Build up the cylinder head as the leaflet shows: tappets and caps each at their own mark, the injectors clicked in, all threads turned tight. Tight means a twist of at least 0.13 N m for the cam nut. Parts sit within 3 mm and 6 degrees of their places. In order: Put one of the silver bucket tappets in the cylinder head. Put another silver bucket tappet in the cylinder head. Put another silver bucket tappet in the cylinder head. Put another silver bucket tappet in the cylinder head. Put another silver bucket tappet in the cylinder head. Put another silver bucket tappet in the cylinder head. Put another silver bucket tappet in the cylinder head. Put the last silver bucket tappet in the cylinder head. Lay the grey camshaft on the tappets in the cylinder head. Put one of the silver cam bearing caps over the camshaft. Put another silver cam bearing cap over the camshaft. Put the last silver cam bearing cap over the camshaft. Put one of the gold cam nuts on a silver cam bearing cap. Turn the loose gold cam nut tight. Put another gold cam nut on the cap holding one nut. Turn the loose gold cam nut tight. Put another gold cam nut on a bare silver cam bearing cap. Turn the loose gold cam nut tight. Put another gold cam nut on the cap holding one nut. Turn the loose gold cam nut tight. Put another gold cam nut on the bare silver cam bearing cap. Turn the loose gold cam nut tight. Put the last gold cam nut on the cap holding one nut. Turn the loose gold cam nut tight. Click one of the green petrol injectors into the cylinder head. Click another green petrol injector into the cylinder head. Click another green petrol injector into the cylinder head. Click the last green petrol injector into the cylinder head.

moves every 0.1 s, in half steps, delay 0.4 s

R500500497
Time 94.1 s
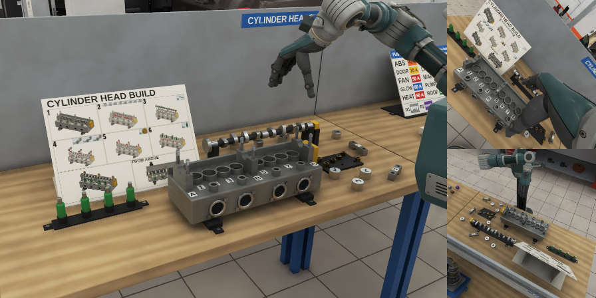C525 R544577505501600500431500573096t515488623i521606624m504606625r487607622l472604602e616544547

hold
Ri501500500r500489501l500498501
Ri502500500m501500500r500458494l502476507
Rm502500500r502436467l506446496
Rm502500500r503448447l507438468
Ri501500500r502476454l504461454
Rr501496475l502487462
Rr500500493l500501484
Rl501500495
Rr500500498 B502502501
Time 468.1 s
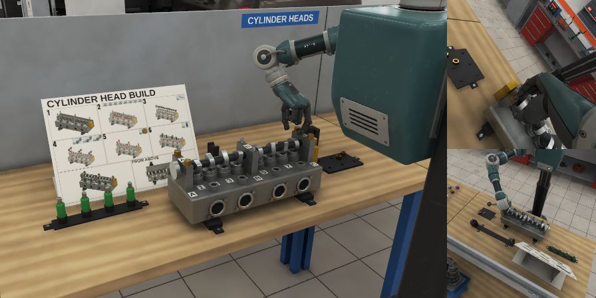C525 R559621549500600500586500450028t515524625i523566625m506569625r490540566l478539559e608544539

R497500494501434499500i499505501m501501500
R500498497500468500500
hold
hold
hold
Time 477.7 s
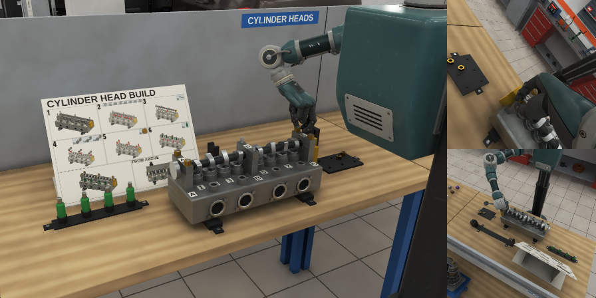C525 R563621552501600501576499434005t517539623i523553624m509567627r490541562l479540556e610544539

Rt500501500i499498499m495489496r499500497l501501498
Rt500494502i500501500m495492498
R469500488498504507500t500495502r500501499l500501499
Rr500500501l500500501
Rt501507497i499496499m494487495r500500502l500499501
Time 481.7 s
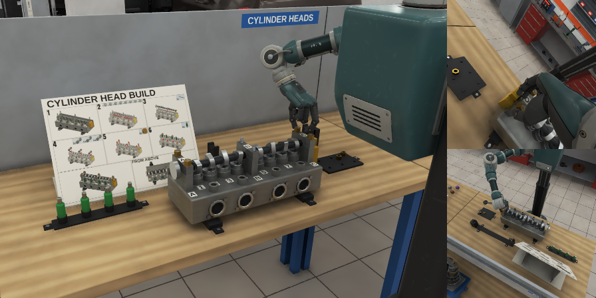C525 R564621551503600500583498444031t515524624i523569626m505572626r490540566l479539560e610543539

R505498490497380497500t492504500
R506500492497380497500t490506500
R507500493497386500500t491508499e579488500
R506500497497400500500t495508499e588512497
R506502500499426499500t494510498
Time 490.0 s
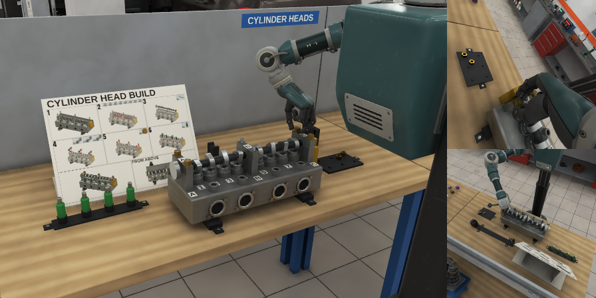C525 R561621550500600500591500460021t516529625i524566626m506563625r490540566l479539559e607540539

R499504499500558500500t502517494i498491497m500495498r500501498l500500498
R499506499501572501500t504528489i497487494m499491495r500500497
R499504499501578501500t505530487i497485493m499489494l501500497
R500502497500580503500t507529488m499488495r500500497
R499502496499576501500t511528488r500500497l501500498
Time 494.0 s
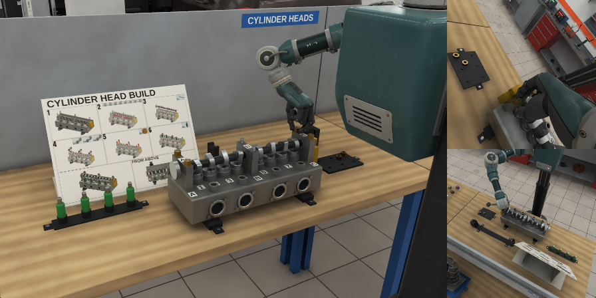C525 R561621550500600500584500446014t515532625i524560626m506562625r491540566l478539559e608541539

R494504497501542501500t502524491i497486495m500491496r499500497l501500497
Rt503529488i496483494m499485494
Rm499485494r500500497
Ri497488495r500500497l501501498
Rm500484493l501501498
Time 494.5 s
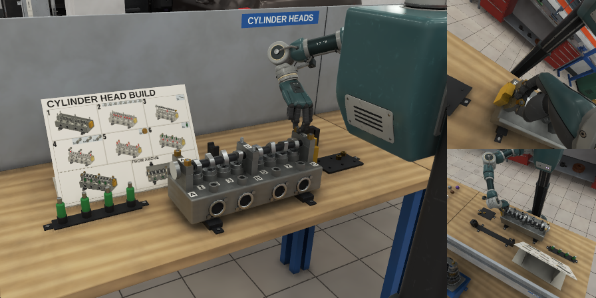C525 R562621550500600500544500410011t515533624i525558626m506561624r490540566l478539559e614544539

Rt502514495i499495498m500492497r500500499l500500499
Rt499500500i500501500m499500500r500500502l500499501
R495500494500508503500t499499500m499501500r500500502
R495502494499522501500t499498500i500502500m499501500
R495502494500532500500t499498500i500503500m500502500
R492502494500536500500t500498499i500504500m500502500
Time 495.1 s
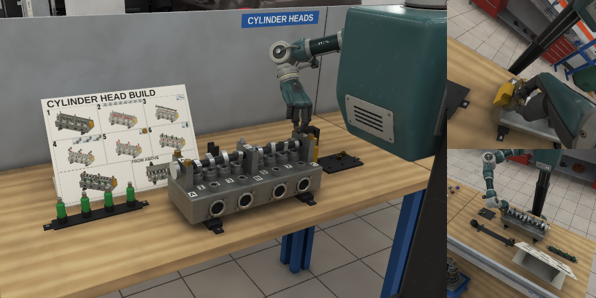C525 R562621550500600500537500407006t516536624i524554625m507561624r490540561l479540555e616545539

R492502494501530501500t500494500i500514501m500507501r500500501l500500501e518498499
Ri500516501m500509501r500500502l500500502
Rt500495501i499516502m500509502
Ri499512501m501506501r500500502l500500502
Rm501499500
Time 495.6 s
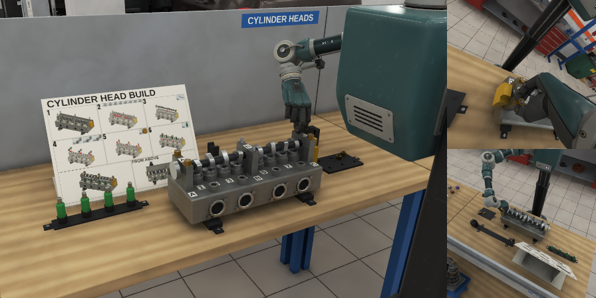C525 R562621550501600501523500403011t515533624i524554624m506563624r490540563l479539556e619545539

Rt501505500i500505502m500497500
R503504494t501506500i501500502m500495500l501500501
Ri501499501m500495500
R503506494500502500500t500505500i501497501m500495500
R503506497t500504500i501496500m500495500
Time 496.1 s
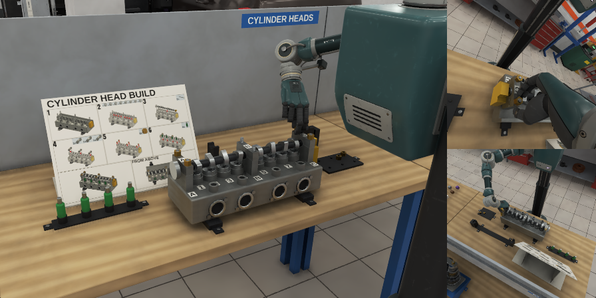C525 R560621550500600501513501401029t514527624i523568624m506573626r490540565l478539558e620544539

Rt500499500m500495500
Ri500495500m500495500
Rm500495500
Ri500495500m500495500
Ri500495500m500494500
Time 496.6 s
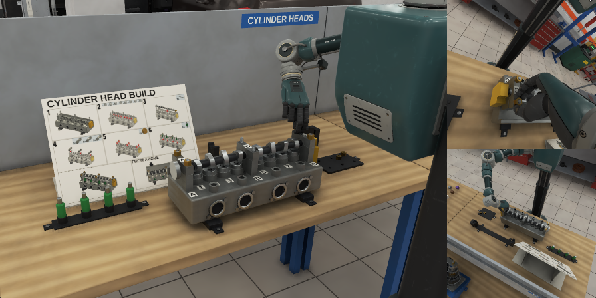C525 R560621550500600500513500401018t515532625i523565625m506565625r490540566l479539560e620545539

Ri500494500m500497500
Ri500494500m500500499
Ri500493499
Rt500509498i499495498m500495498
Rt502524492i497488495m499487495r500500498l500500498
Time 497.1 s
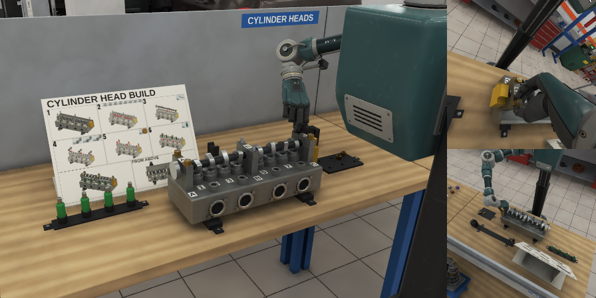C525 R561621550500600500513500401014t515530625i524561626m506559626r490540566l479539560e620545539

Rt504537483i496481492m498481491r500500497
Rt506540479i496478490m498480489l501500497
R500506500501508499500r500500497
R500506500501516499500r500500497l501501497
R497506500500520500500t504538479m498483490
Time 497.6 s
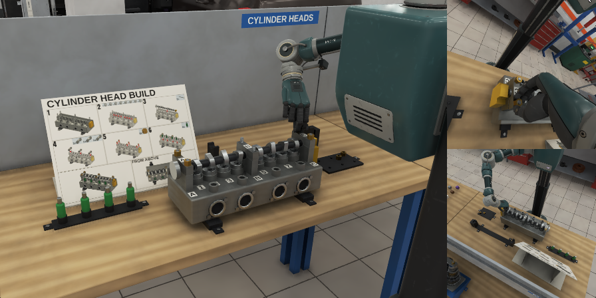C525 R561621549500600500513500401011t515531625i524559626m507557625r490540566l479539560e620545539

R493506498501522501500t504538480i502477490r500500497l500500498
R492506497503520500500l500500498
R492506497503518500500m499486492r500501497l500500498
R499506496500512500500t503536481i495478490l500501498
hold
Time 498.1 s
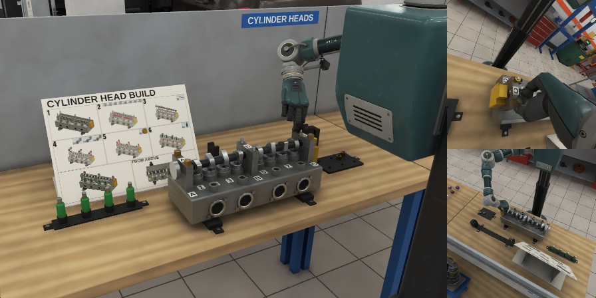C525 R560621550500600500506500400007t515534624i517559625m506554625r490540561l479540555e621545539

hold
R497506494i494476489r499501499l500501499
hold
Rt502519493i497488496m500499500
R500504494t499500500i499500500m500501500r501499501l500499501
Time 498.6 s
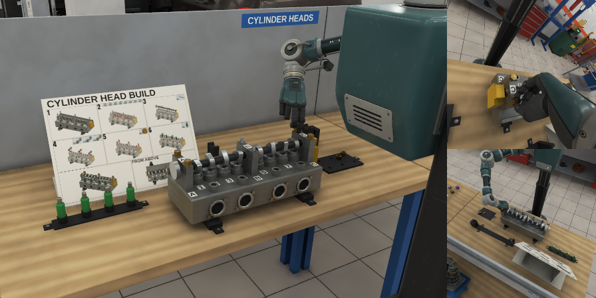C525 R559621550500600500492500400000t515536623i526559626m505540617r490541558l479540552e624545539

Rt499499500i499501500
R499502496t499499499i499502500m500502500
R499494496t499499499i499503500m500503501
R499480496t499499499i499504500m500504501
R504460499t500493500i499508499m501517504r500500502l501500502
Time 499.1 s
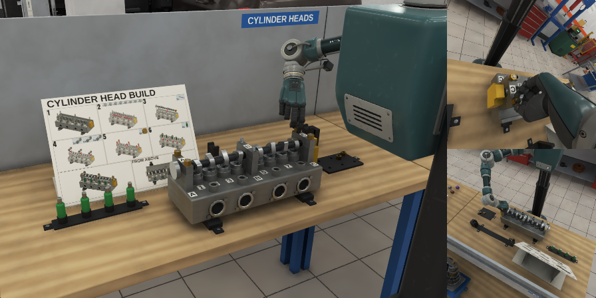C525 R559621550500600500492500400000t516535624i526560626m505540617r490541557l478541552e624545539

R513438505501498499500t500490501i499508500m501521506l501498503
R529450517501490499500t500493501i499505500m501520506r499501505l501499505
R546484528500478500500t500498501m501512504r499500504
R557522537500466500500i500499500m500506502
R555536539501460499500m500503501r500500502l500500502
